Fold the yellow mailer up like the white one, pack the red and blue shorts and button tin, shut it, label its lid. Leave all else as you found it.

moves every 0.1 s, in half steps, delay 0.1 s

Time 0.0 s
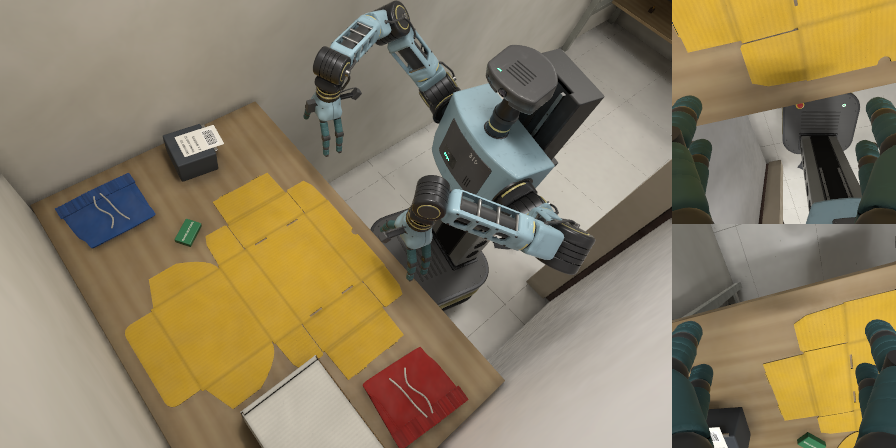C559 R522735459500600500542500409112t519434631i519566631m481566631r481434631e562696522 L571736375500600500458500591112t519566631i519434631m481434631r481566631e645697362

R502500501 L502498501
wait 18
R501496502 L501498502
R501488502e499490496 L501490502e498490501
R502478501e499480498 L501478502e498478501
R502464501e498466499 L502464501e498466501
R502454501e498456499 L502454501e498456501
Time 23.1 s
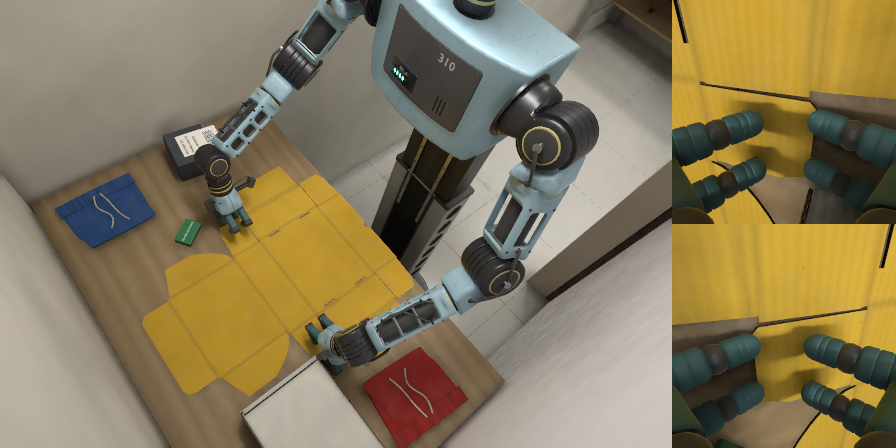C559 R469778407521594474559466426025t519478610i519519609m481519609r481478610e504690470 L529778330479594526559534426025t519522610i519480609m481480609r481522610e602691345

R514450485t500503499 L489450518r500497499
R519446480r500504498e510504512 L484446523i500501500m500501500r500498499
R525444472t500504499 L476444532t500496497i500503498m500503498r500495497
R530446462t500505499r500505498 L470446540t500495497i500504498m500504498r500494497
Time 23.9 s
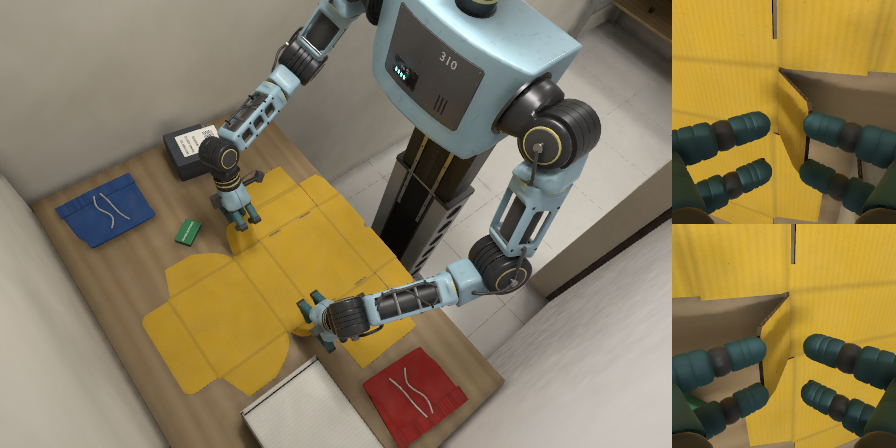C559 R477760397521594474559467426020t518482607i519518609m481518609r481482607e507691473 L521760340479594526559533426017t519518607i519485607m481485607r481517607e604692348

R558500429491500492500t500499501i500499499m500499499r500500501 L446500570510500507500t500500501i500499501m500499501r500499501
R555520432483500486500t500498502 L447520568517500514500i500498501
R549538440478500483500i500501501m500501501r500498502 L453538562522500517500t500503502m500498501r500502502
R543554448475500480500i500502501m500502501r500497503 L459554554522500519500i500498501m500498501
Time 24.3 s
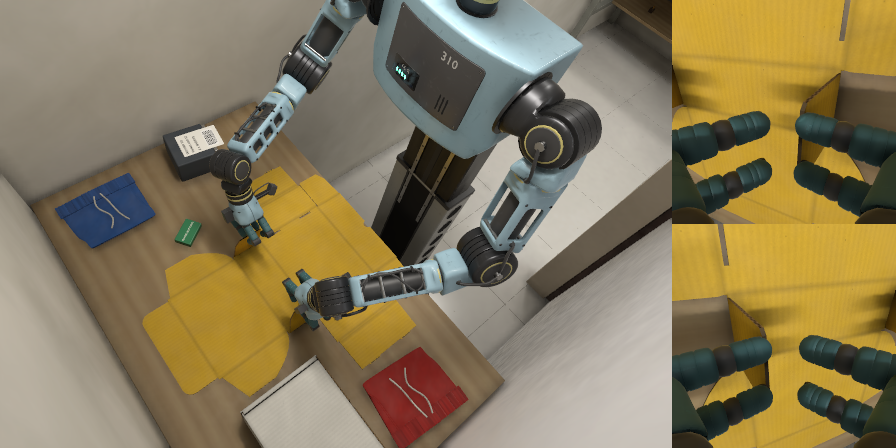C559 R486760385526591468557458429013t519488606i519517608m481517608r481484606e510692466 L512760352474591533556542429013t519512606i519483608m481484608r481514606e598693352

R532564461475502480500t500492504i500503502m500503502r500496503 L470564540525500520500i500498501m500498501r500504503
R524554468476502482500t500495502 L474554531523500520500t500504501i500497501m500497501r500504502
R520550482484500488500t500497501 L488550522515500514500t500502501r500504502
R516546489490500495500 L495546518
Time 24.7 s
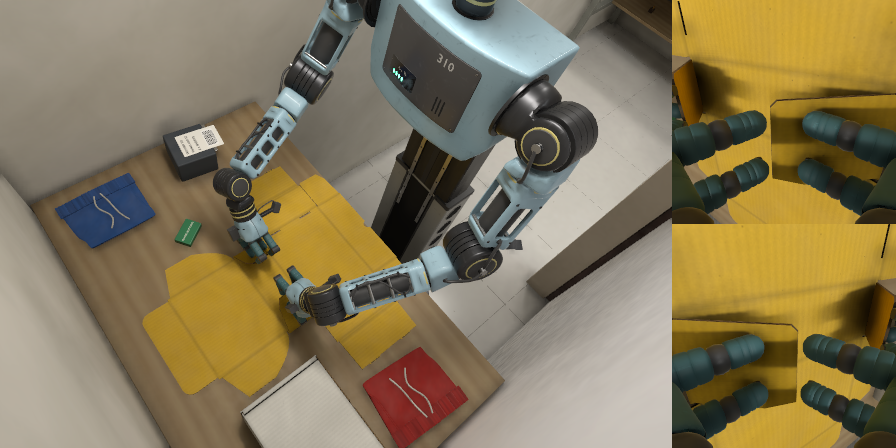C559 R490770379535583457551444435024t519480609i519519609m481519609r481481609e511693460 L507770358466583544551556435022t519520609i519481609m481481609r481518608e593693355

R510542493 L495542512r500503502
R507538496 L496536507
R505524496 L497524505
Rt500501500 L501512502500500500500
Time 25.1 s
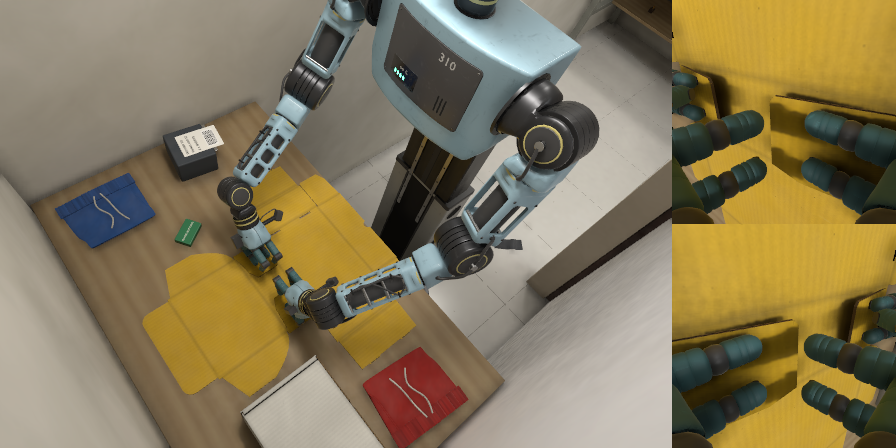C559 R492777378536582455551442436024t519480609i519520609m481520609r481481609e511693456 L506777360465582545551557435023t519520609i519480609m481481609r481520609e588692356

Rt500500501
R502504499
Lr500503502
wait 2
R505458496t500498502 L497458505
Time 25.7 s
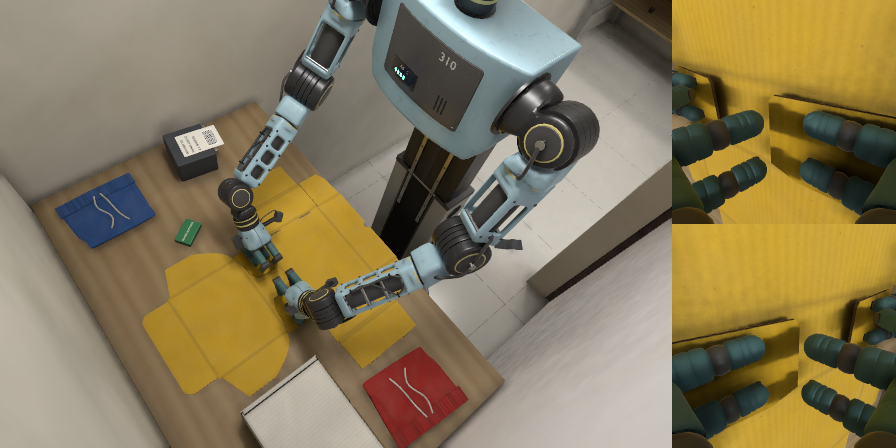C559 R492777378536582455551443436022t519481608i519520609m481520609r481482608e511692455 L506777360465582545551557435022t519519608i519480609m481481609r481519608e588692356

R507416494500500500500r500498502 L496416507t500502502r500504503
R502396501503500503500r500499501 L501396502498500499500t500501501
R499406511508500506500 L512406497494500495500
R492420517510500507500 L516420489491500492500r500499499
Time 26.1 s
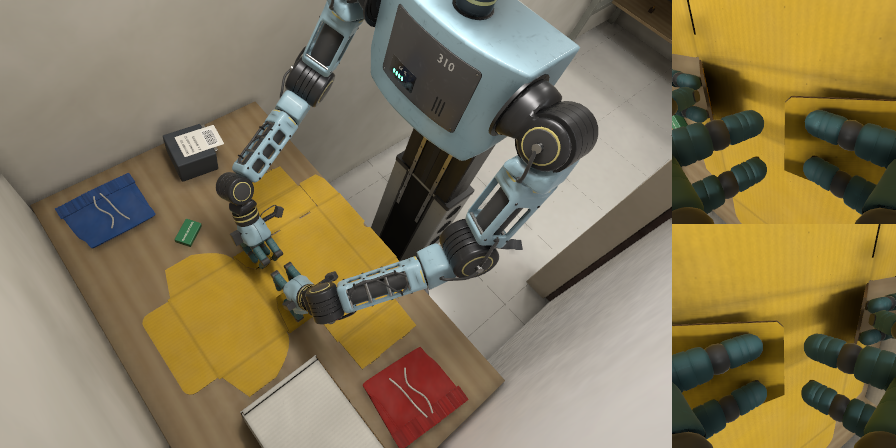C559 R492763377534583457552445435024t519480610i519520609m481520609r481480610e512694463 L506763360465583543552555435024t519520610i519480609m481481609r481522611e595694355

R488430522510500507500t500501499r500500499e495498526 L522430481489500491500t500499499r500498498
R477446550511500509500 L544448466488500489500
R470464582513500509500 L573464451486500489500r500498499e559498481
R465476606514500511500 L595476441486500489500
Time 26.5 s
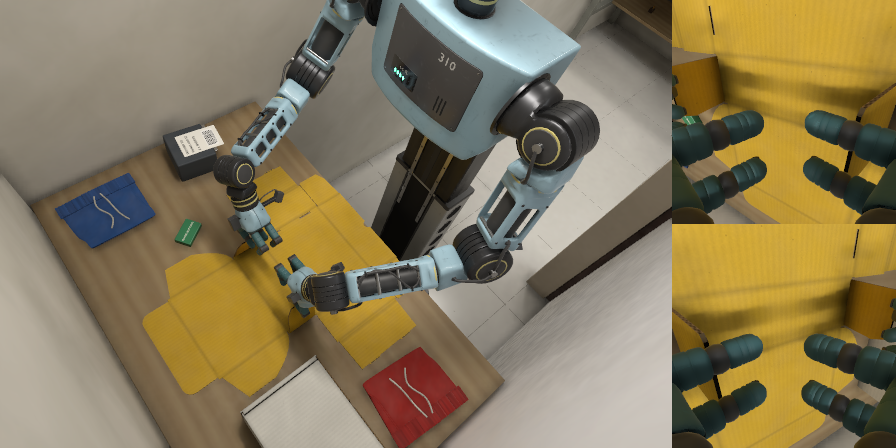C559 R489754383530587461554451432024t519480609i519520609m481520609r481480609e511693470 L510754356470587538554549432023t519520609i519480609m481481609r481521609e602693352

R469484615514498511500 L605484444486500489500
R498498613510498507500 L611498472491502490500
R532514607508498506500 L614514506493502492500
R558526604507500502500 L616524533
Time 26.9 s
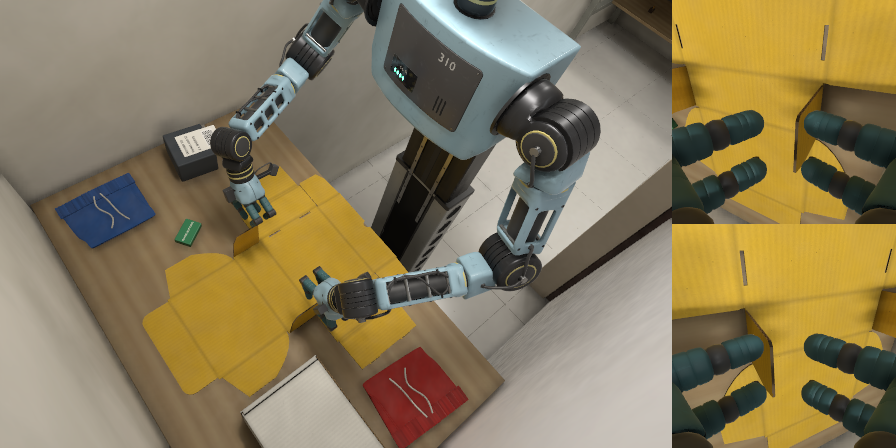C559 R485752401525591468557459429023t519480609i519520609m481520609r481480609e513690485 L528752348474591532557541429023t519519609i519480609m481481609r481520609e617692350

R568528605505500503500e554476591 L619528542497500497500
R570528604505500503500e556470586 L617528545497500497500
R570530604 L617530545497500497500e597466532
R570530603505500503500 L615530545497500497500
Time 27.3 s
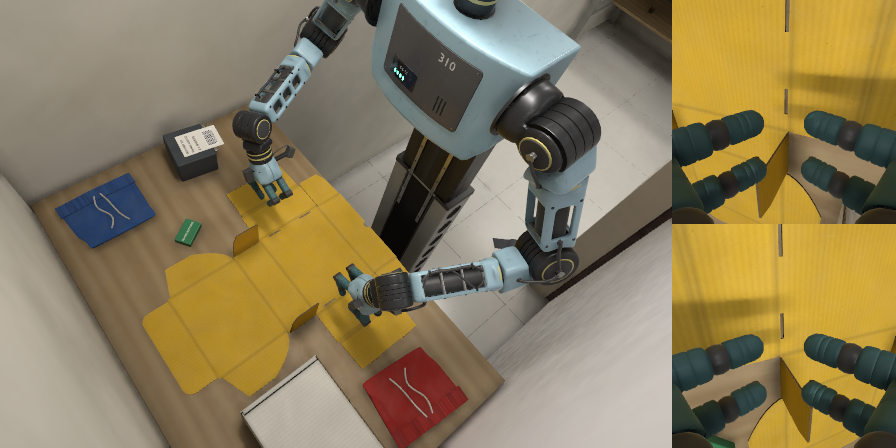C559 R496757419523593470557462427023t519480609i519520609m481520609r481480609e522685501 L547757354476592530558538428023t519519609i519480609m481481609r481520609e635687354

R568530603505500503500 L617532545497500497500
R568530603505500503500 L617530545494500495500
R567532599 L612532542
R557542581502500501500e538462539 L590542538
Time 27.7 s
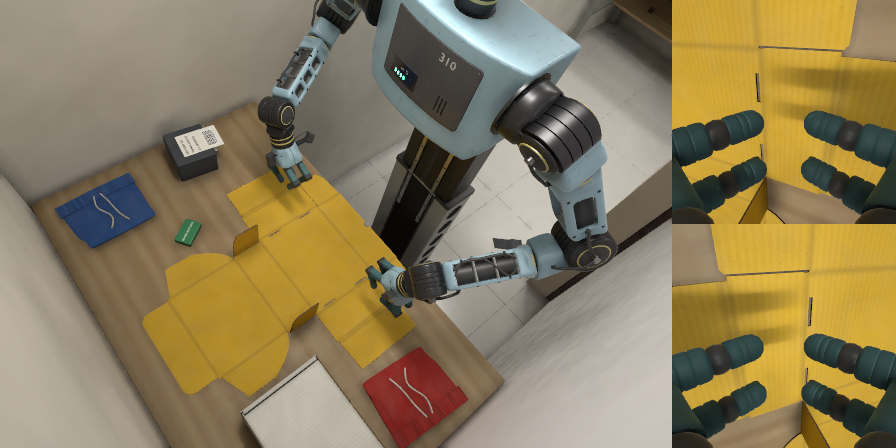C559 R509763439522594472558465427023t519480609i519520609m481520609r481480609e529676513 L570763363478594527558535427023t519519609i519480609m481481609r481520609e650678358

R545554560e532484516 L567556530
R537564541 L549564525
R530566533 L540564522
R521546523 L527546515
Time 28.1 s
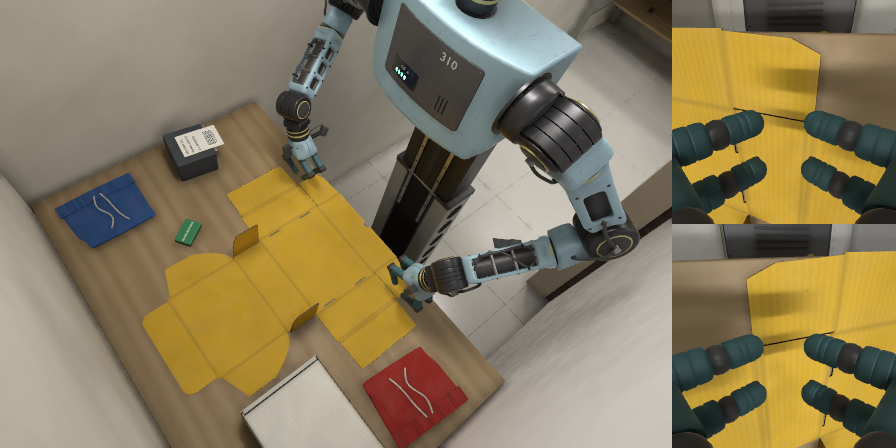C559 R516771447522594473558465426023t519480609i519520609m481520609r481480609e534674515 L579771367478594527558535427023t519519609i519480609m481481609r481520609e653676361

hold
R504506505
hold
hold
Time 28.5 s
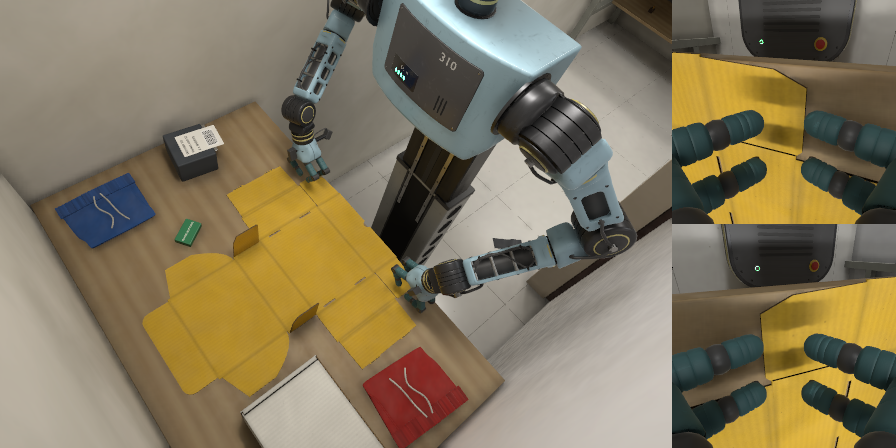C559 R518776449521594473558466426023t519480609i519520609m481520609r481480609e535674515 L582776369479594527558534427023t519519609i519480609m481481609r481520609e653677362

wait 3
R497500497 L498500499
Le498504507
hold
hold
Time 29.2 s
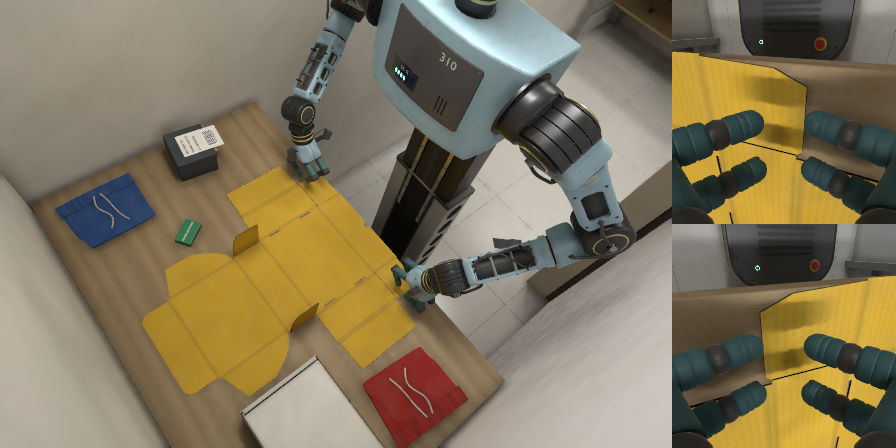C559 R517776449521594473558466426023t519480609i519520609m481520609r481480609e534675514 L581776368479594527558534427023t519519609i519480609m481481609r481520609e652677362

hold
R500510500 L500510500
R501518498 L500518500
R501526498 L499526502
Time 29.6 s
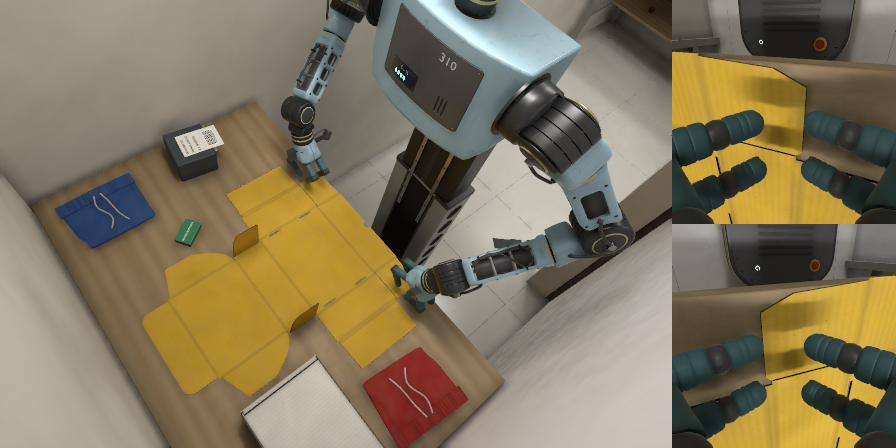C559 R517777449521594473558466426023t519480609i519520609m481520609r481480609e534675514 L582777368479594527559534427023t519519609i519480609m481481609r481520609e652678363

R503526495 L499526502
R505518494 L495518506
R506508492 L494510508
R508502491 L490502509
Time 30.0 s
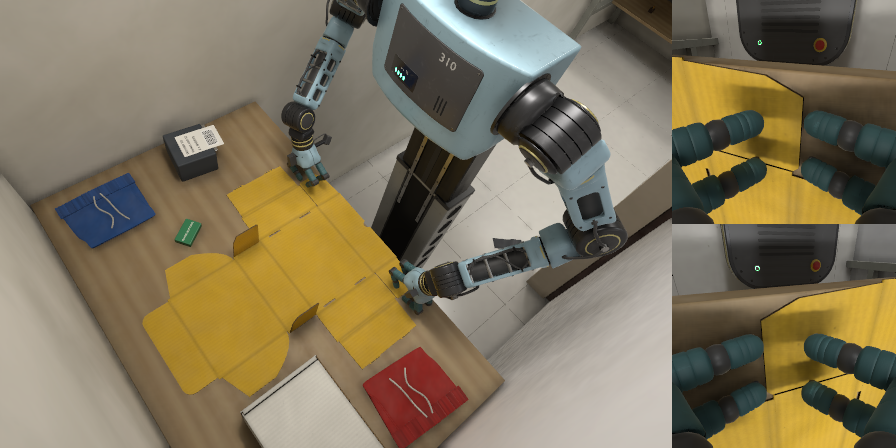C559 R518781448522594473558466426023t519480609i519520609m481520609r481480609e534677512 L581781370479594527558534427023t519519609i519480609m481481609r481520609e650679363

R509498489 L493498510
R507492490 L494490508
R508482491 L494482508
R508470491 L492470509t500499500
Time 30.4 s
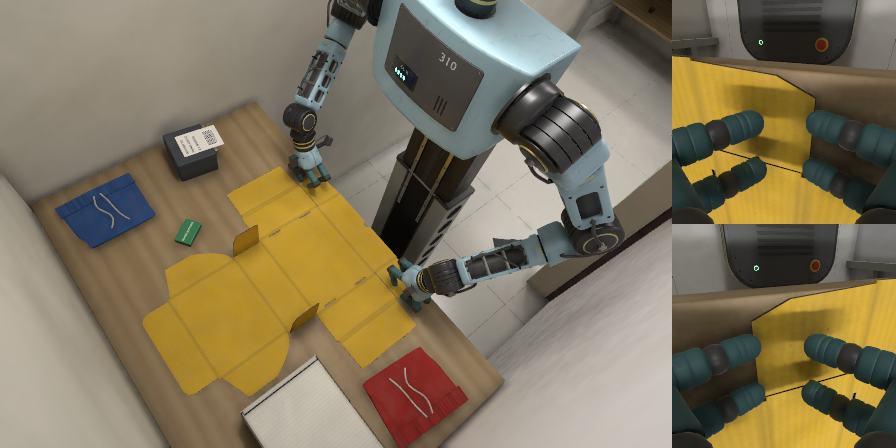C559 R519779447521594473558466426025t519478610i519520609m481520609r481478609e535677512 L580779370479594527559534426025t519521610i519480609m481481609r481521610e650679364

R509458489r500502500 L491460511
R512450484t500504499r500503500e514484513 L488450516t500497499r500497499
R519446478t500504498r500504499 L483446522r500496498
R525446470t500505498r500505499 L475444530t500496498r500495498
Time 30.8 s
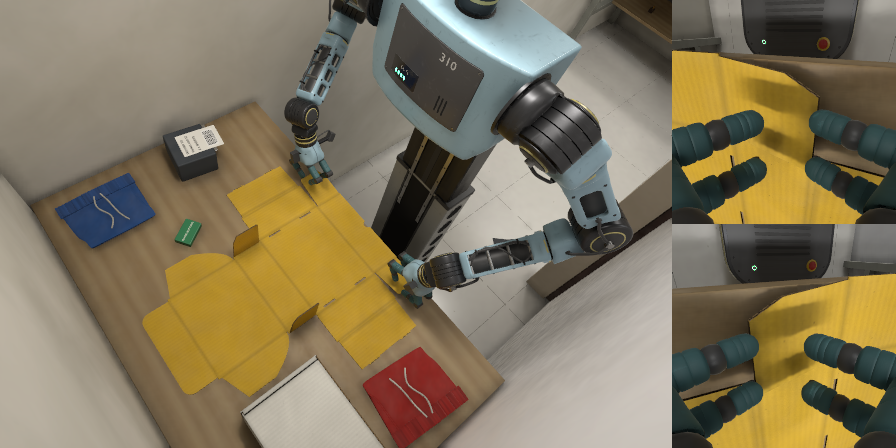C559 R520771446521594474558466426026t519477610i519520609m481520609r481478610e537674514 L579772372479594526559534426026t519522610i519480609m481481609r481523610e653677364

R530446462t500506498 L470446538t500495498e505500524
R538452451t500506498r500505499 L462450549r500495498e497508532
R546458443 L456458555t500496499r500495499e488514539
R552468435r500503501 L448468565
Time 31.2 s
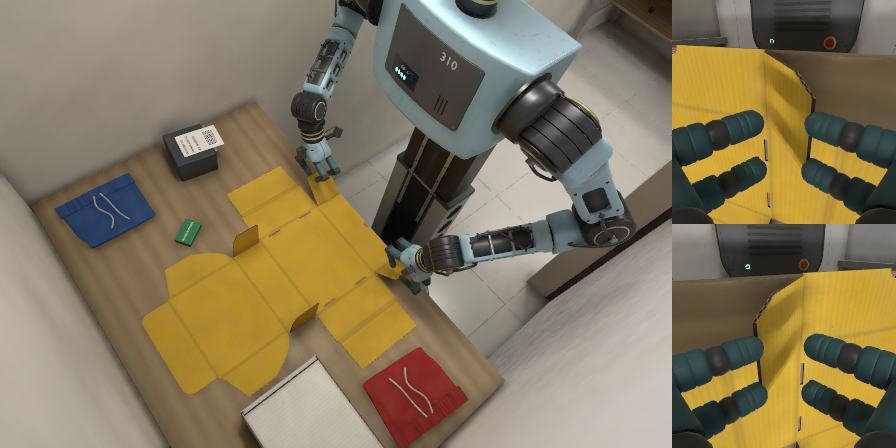C559 R525762439520594474559467426021t519483607i519520609m481520609r481483607e540673515 L574762378479594526559533426022t519518607i519480609m481481609r481518607e654677368

R556480429497500497500t500501501 L445482568t500499501r500498501
R556500429491500492500t500499502r500499503 L444500571509500508500t500500502r500500502
R553518432483500486500t500497503r500496504e519530465 L447518568517500514500t500502503r500502503
R547538440478500483500t500495504r500494505 L451538560522500519500t500505504r500504504
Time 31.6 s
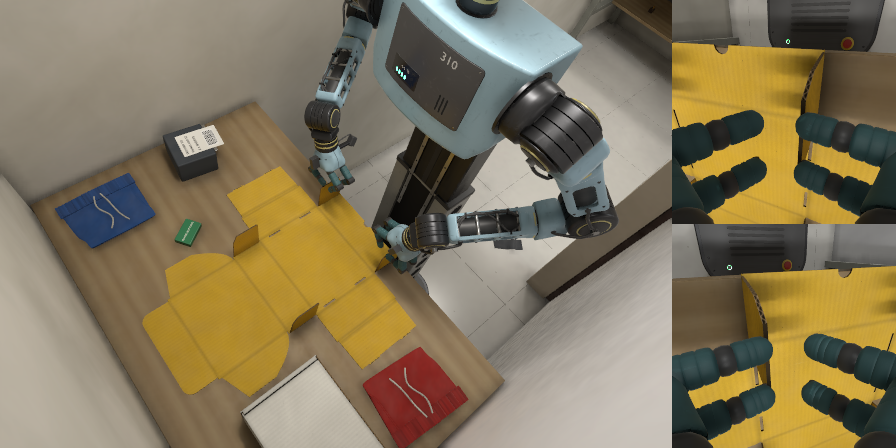C559 R534759428524593471558462427017t519487606i519520609m481520609r481487606e544678510 L565759389477593530558538427016t519513606i519480609m481481609r481513606e649681374

R541552448475500480500t500493504r500492505 L459554552524500518500t500507505r500506505
R532564461475500480500t500491505r500490506 L468562541525500520500t500511506r500506504
R522554469475500480500t500497501r500495502 L474554531525500520500t500506502r500503501
R517552478t500499500r500497501 L483552520
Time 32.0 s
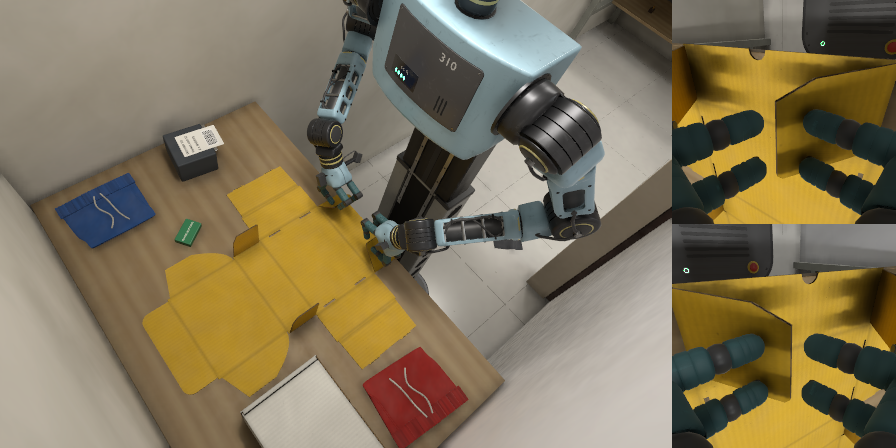C559 R541768420534585459553447434024t519480610i519520609m481520609r481480610e543682505 L558768398467585542553553434024t519521611i519480609m481481609r481519610e644685374

R511548486t500500499r500498500 L489550514509500508500t500502500r500501499e473516500
R507544490 L494544508r500500499
R507538494 L496538507t500500499
R503524495r500499500
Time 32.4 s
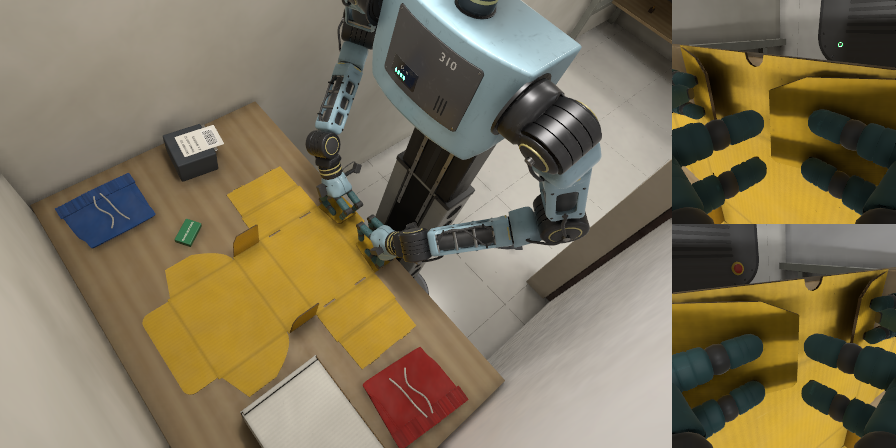C559 R542776418536582456551443436024t519480609i519520609m481520609r481479610e542685500 L557776400464582545551558436025t519522610i519480609m481481609r481520609e639687373

L499512502t500499499
Rr500499501
R501504498
Lr500501501
Lt500501502
R503478497 L497478503
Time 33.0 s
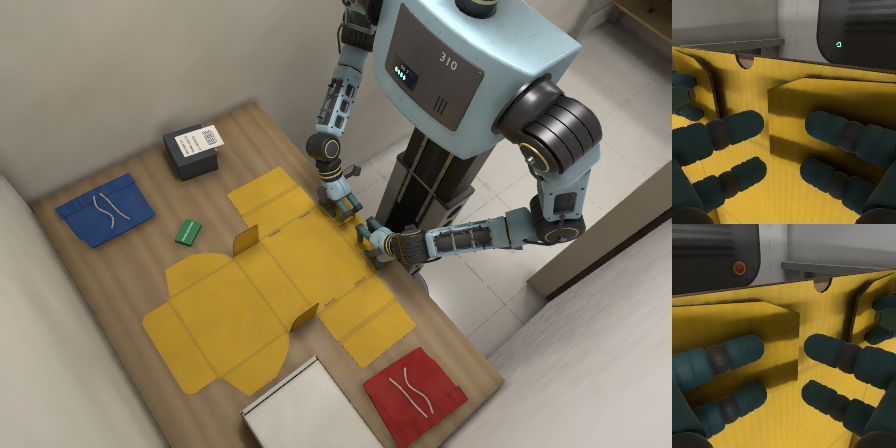C559 R542777418535582456551443435023t519481608i519520609m481520609r481480608e542686500 L557777400465582545551557436023t519520608i519480609m481481609r481519608e639688374

R506436492498500499500e516482525 L494436508
R503406495500500500500r500499502e521472536 L497406503499500498500
R497404505505500503500 L503404497494500495500t500500501
R491416513509500508500 L511418488491500492500t500499500
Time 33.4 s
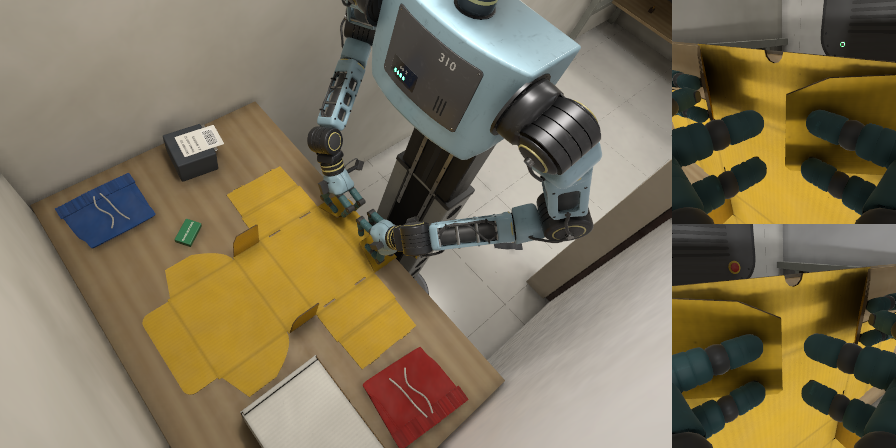C559 R543765417535583456551444435024t519480609i519520609m481520609r481479610e544682505 L556765400466583544551556435024t519521610i519480609m481481609r481520609e644685374

R488426516511500509500r500501499 L512428484490500493500e528478511
R473440522511500509500 L516440470489500491500t500499499
R453460532510500507500 L520460446490500493500
R435478540510500507500 L527476428490500493500
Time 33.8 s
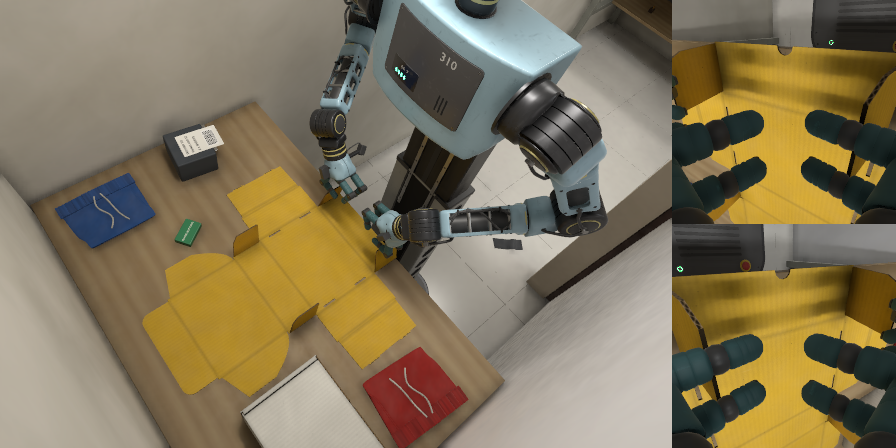C559 R539754421531587462554451432024t519480609i519520609m481520609r481480609e544678509 L559754395469587539554549432023t519520609i519480609m481481609r481520609e648681375

R424486545508500506500e465486523 L527486415491500492500
R420490546509500508500 L528488412491500492500
R420490546509500508500 L528490412491500492500
R417500543510500507500t500499500i500501500m500501500r500499500 L525500409490500493500t500501500i500499501m500499501r500501500
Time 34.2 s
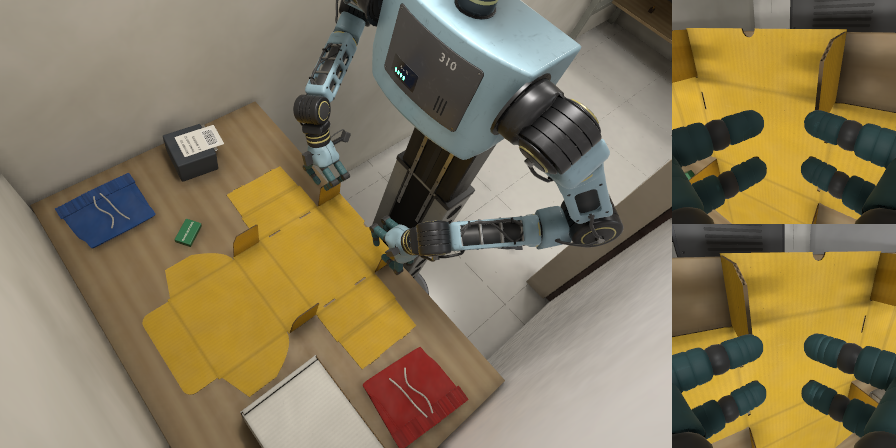C559 R525752429527590466556457429024t519480609i519520609m481520609r481480609e538675514 L564752381473590534556543429023t519520609i519480609m481481609r481520609e651679366

R409516537511500509500 L517518403489500491500e495498462
R399534534513500509500t500498500i500502500m500502500r500498500 L509534395489500491500t500502500i500498500m500498500r500502500
R394542529513500509500 L503542391489500491500m500498500
R393544527513500509500t500498500i500503500m500503500r500498500e455520476 L503544389487500491500t500503500i500497500m500497500r500503500
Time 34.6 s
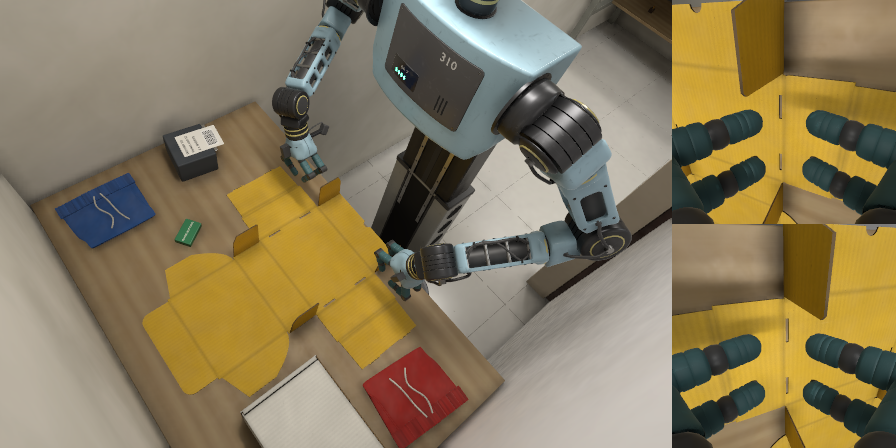C559 R509756435523593472558464427027t519478609i519521610m481521610r481478609e530676513 L566756364478593529558536427026t519521609i519479609m481479609r481521609e649679359

R393544527512500511500e459520474 L505546388486500489500t500502500i500498500r500502500
R394544529512500511500t500498500r500498500e459520473 L507546390486500489500t500502500i500497500m500497500r500502500
R396546530512500511500 L508546391487498491500i500498500m500498500
R404558528517500514500i500501500m500501500 L506556400484498488500r500501500
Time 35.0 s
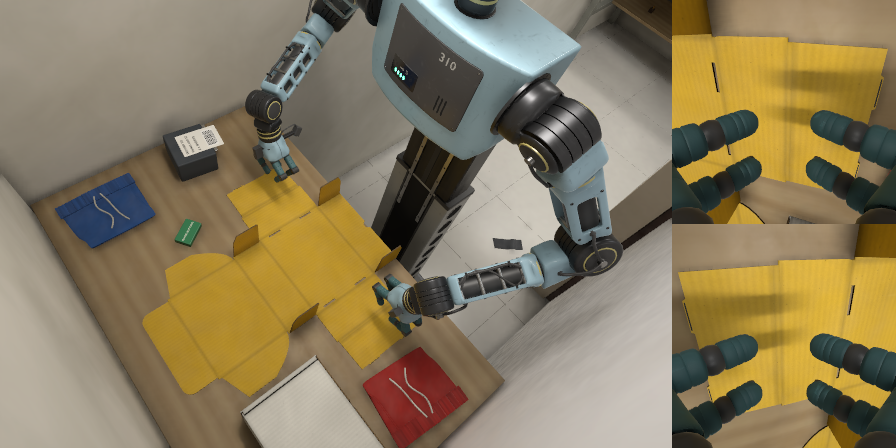C559 R491764440518596478560472425031t519476609i519523610m481523610r481477609e522680508 L567764344483596522560528425031t519524609i519476609m481476609r481523609e644681352

R419580524525500520500 L504580415475500480500
R444580516525500522500 L503580441473500479500
R469554509 L501554468
hold
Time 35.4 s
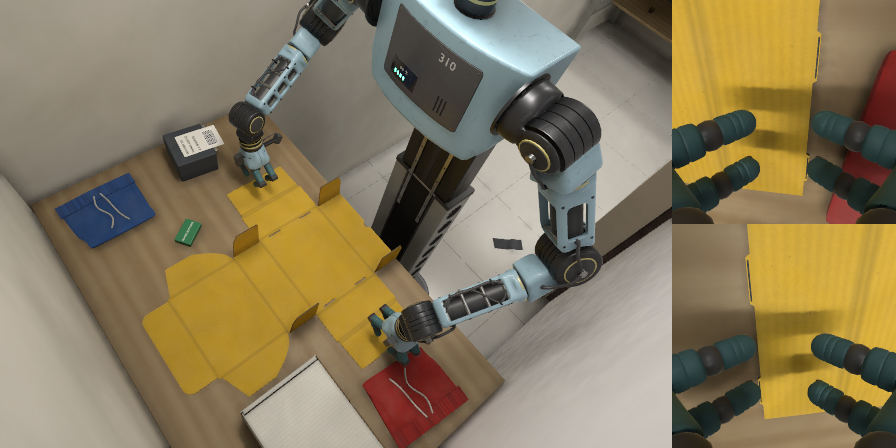C559 R479776444508599491562487422032t519476609i519524610m481524610r481476609e517684500 L568776332493599510562512422032t519524609i519476609m481476609r481524609e635686350

R501504502503500503500
hold
hold
hold
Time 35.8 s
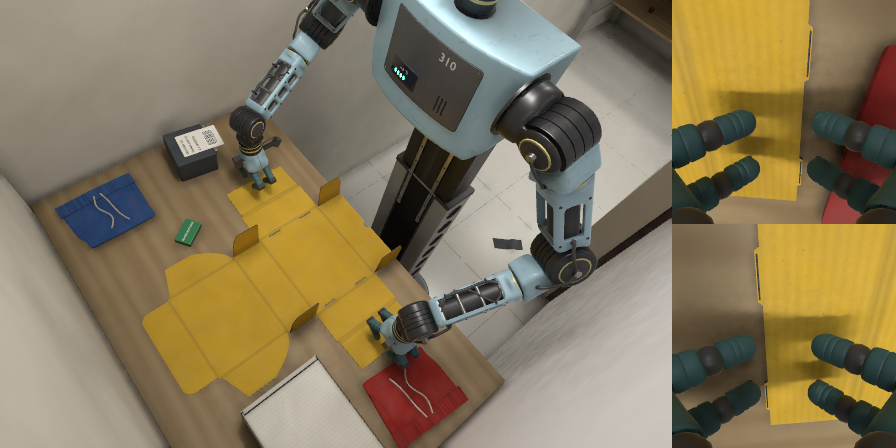C559 R479777444507599492562489422032t519476609i519524610m481524610r481476609e517685500 L568777332494599508562511422032t519524609i519476609m481476609r481524609e635686350

hold
R502500501
hold
hold
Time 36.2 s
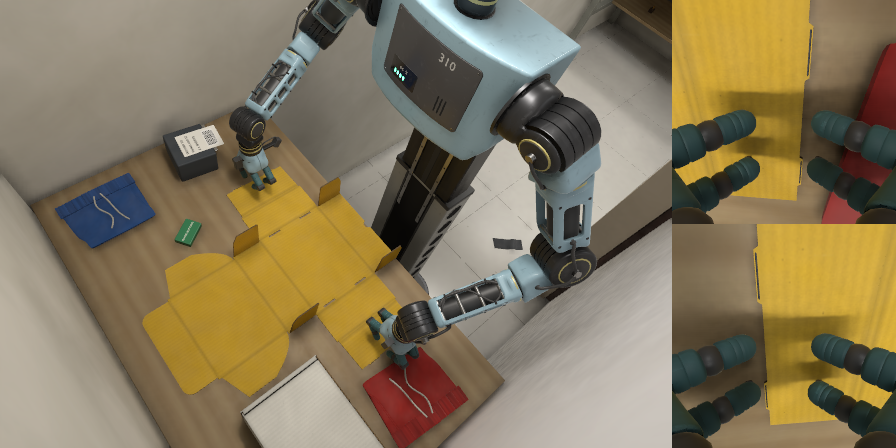C559 R479777444507599492562489422032t519476609i519524610m481524610r481476609e517685500 L568777332494599508562511422032t519524609i519476609m481476609r481524609e635686350

L502500501
R501500502
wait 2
R502508499 L500508500
R504518499 L500518500
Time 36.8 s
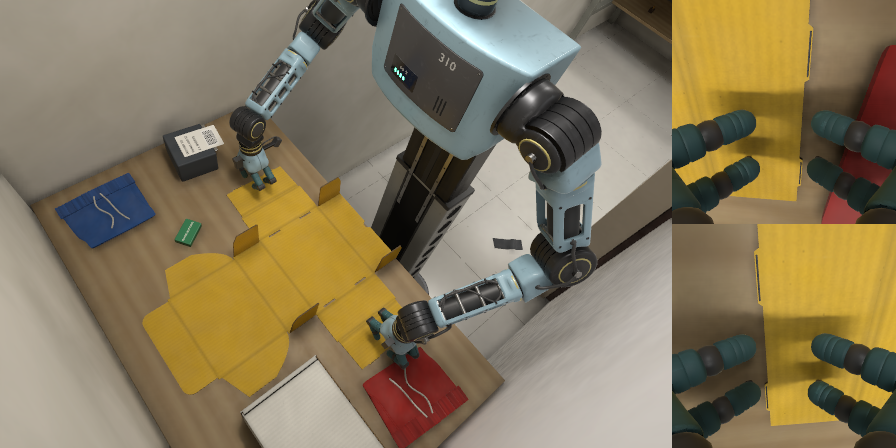C559 R479777444507599492562489422032t519476609i519524610m481524610r481476609e517685500 L568777332494599508562511422032t519524609i519476609m481476609r481524609e635686350

R504524499 L501524502
R504524499 L501524502
R505516496498500501500 L497518505501500502500
R508508493498500499500 L494508508503500503500
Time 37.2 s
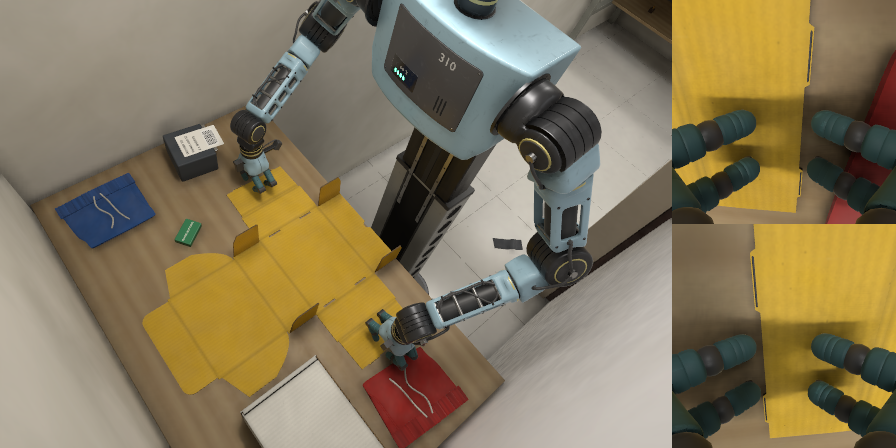C559 R479781444507599492562489422032t519476609i519524610m481524610r481476609e517686498 L568781332494599509562511422032t519524609i519476609m481476609r481524609e633687351

R510502491495500497500 L493502512
R512498490494500495500 L493498512506500505500
R510488491487500491500 L493488510513500509500
R508478491481500485500 L494478508521500515500t500501500
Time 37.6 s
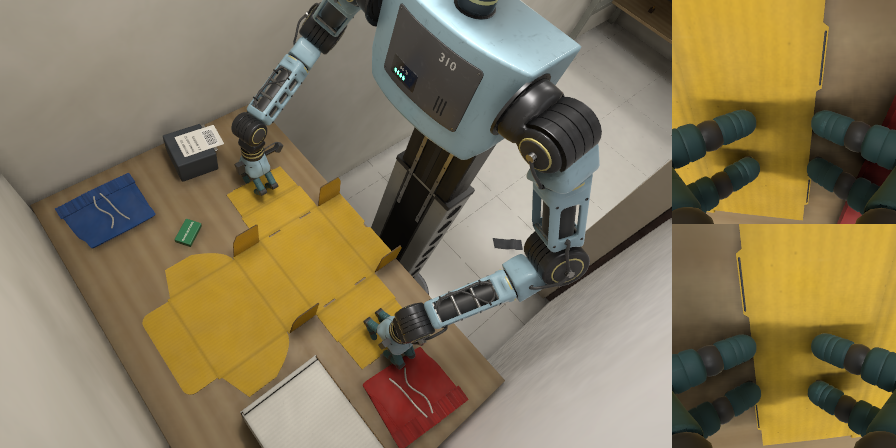C559 R481781442509599489562486423032t519476609i519524610m481524610r481476609e518686498 L567781334492599511562514423032t519524609i519476609m481476609r481524609e633687351

R507466494475500480500 L496464507525500520500e521486494
R508456491473500479500 L495456510525500522500t500499499r500499499
R513450486481500485500i500497499m500497499r500503499 L490450515520500517500i500502499m500502499r500497499
R517448480489500491500t500504498i500494497m500494497r500506497e508490519 L485448521t500496498i500506498m500506498r500494497
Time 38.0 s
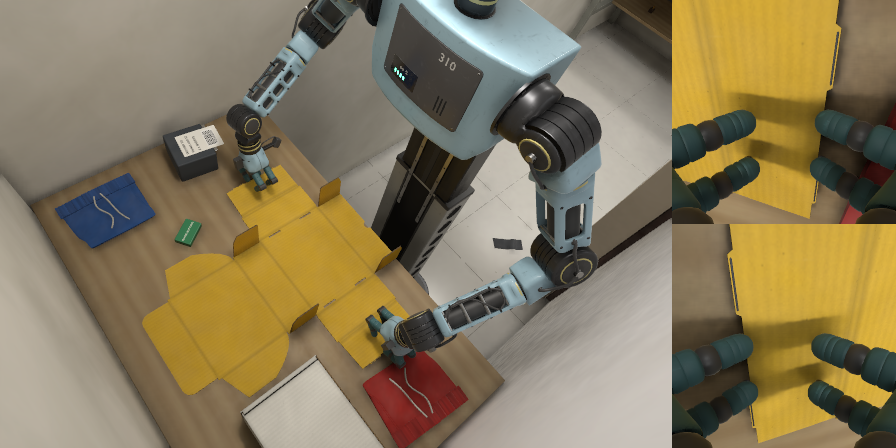C559 R482776441519595476559470425034t519474610i519524610m481524610r481474610e517683502 L566775335481595524559530425034t519526610i519476609m481476609r481526610e637685350

R525448472 L478450531i500505498m500505498
R531452464 L472454539
R539458455i500499499m500499499 L466460547m500501499
R543468448 L459466554r500496499
